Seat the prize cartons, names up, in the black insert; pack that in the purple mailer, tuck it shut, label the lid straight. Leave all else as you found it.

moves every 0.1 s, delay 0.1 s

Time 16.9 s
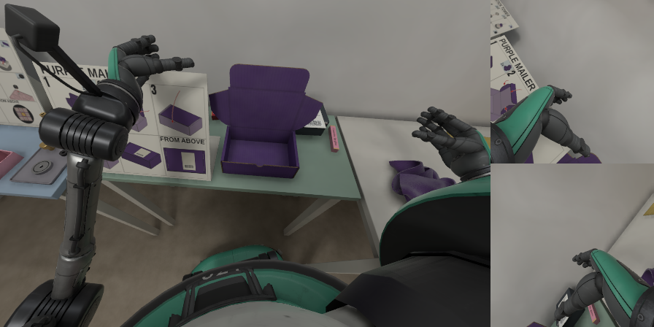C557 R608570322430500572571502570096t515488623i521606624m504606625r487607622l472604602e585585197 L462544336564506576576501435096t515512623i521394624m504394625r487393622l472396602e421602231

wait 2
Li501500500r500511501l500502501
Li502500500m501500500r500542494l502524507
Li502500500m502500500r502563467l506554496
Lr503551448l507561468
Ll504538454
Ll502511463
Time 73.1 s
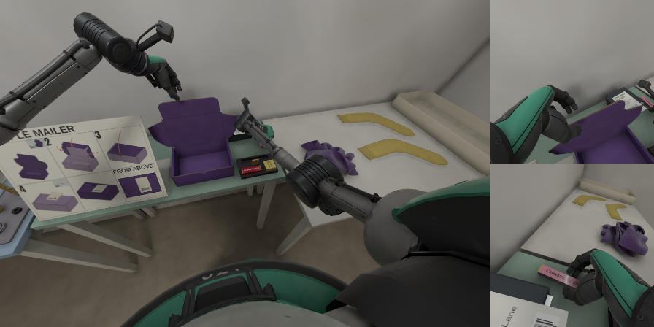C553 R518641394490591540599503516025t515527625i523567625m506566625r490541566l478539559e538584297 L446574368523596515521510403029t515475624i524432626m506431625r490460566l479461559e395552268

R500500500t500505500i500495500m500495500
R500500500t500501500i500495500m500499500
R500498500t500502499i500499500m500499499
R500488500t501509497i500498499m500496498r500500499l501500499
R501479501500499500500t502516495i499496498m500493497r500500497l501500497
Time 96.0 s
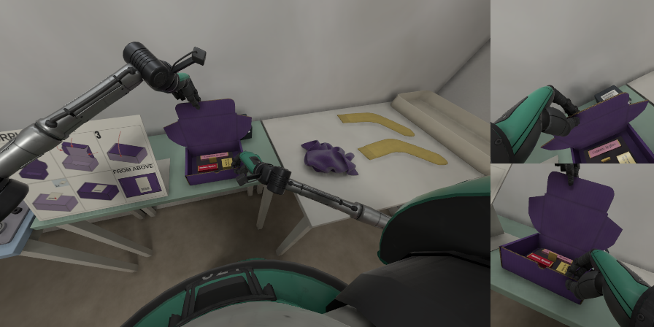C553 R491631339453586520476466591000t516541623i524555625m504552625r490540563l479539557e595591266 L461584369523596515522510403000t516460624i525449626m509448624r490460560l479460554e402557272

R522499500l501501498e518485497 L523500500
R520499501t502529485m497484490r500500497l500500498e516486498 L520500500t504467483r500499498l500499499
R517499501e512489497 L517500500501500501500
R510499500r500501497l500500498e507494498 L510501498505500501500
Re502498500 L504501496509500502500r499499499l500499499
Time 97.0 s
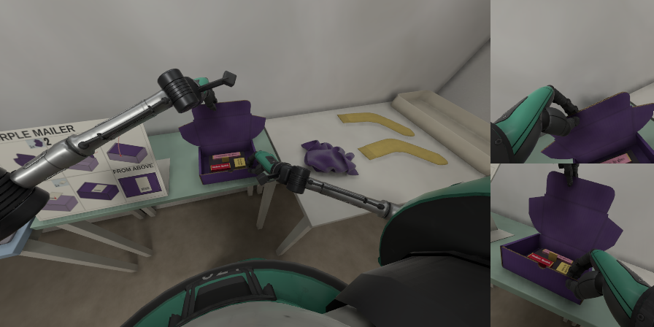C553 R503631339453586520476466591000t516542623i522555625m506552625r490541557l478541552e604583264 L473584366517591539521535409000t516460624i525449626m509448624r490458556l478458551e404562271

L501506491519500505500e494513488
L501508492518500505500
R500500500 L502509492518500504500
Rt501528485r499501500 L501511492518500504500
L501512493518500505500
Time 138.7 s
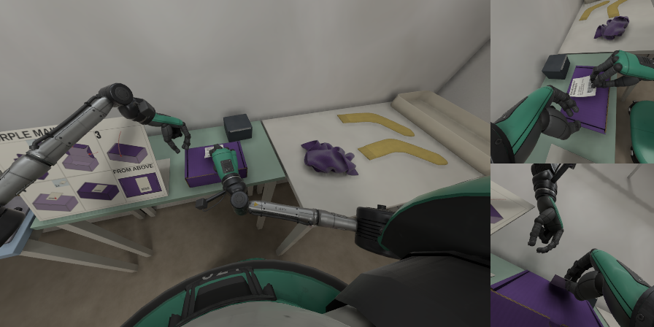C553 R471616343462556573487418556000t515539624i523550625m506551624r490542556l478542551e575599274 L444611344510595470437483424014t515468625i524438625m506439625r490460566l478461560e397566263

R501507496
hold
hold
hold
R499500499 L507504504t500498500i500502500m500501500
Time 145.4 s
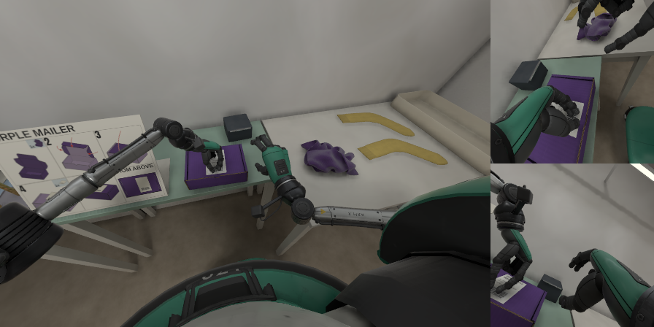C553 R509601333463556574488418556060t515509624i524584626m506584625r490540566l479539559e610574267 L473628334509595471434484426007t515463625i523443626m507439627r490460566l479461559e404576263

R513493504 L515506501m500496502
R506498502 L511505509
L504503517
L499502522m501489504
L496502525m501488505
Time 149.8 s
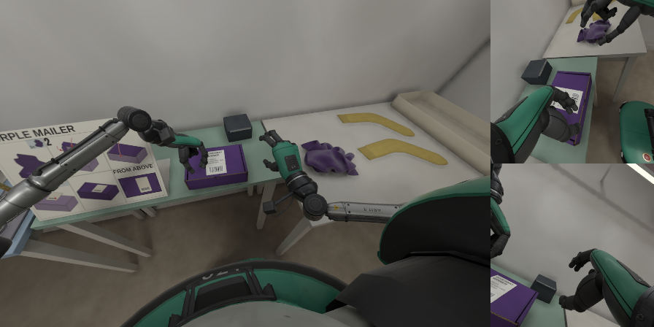C553 R514599334463556574488418556060t515509624i524584626m506584625r490540566l479539559e614567266 L459612325509595469434483427030t515475625i523431626m507430626r490460566l479461559e392570254

L485468488
L489477491
L494488495
hold
hold
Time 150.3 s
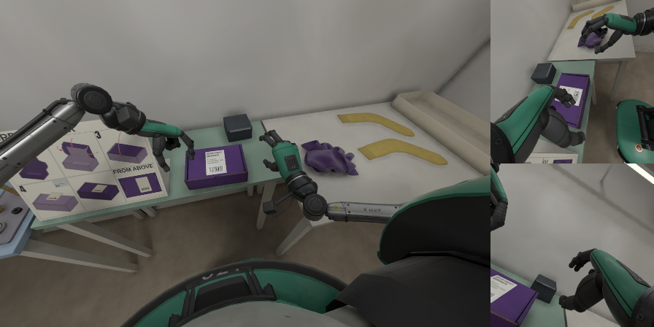C553 R514599334463556574489418556060t515509624i524584626m506584625r490540566l479539559e614567266 L452598320509595469434482427059t514490625i523416626m507416626r490460566l479461559e385564249

hold
hold
hold
hold
hold
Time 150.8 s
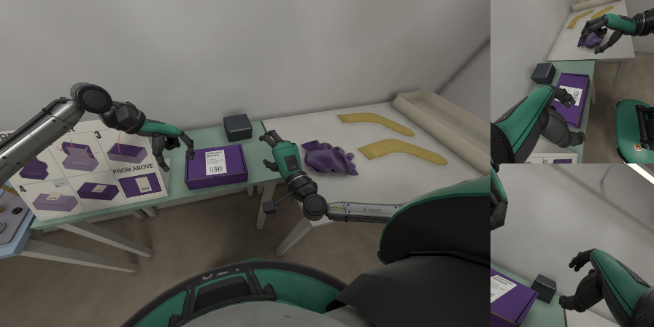C553 R514599334463556574489418556060t515509624i524584626m506584625r490540566l479539559e614567266 L452598320509595469434482427060t514490625i523416626m507416626r490460566l479461559e386564249

hold
hold
hold
hold
hold
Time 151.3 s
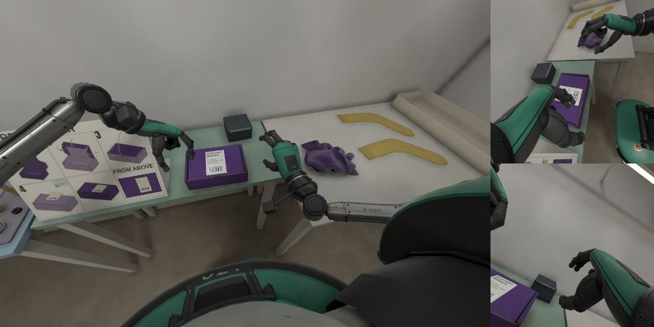C553 R514599334463556574489418556060t515509624i524584626m506584625r490540566l479539559e614567266 L452598320509595469434482427060t514490625i523416626m507416626r490460566l479461559e386564249

done
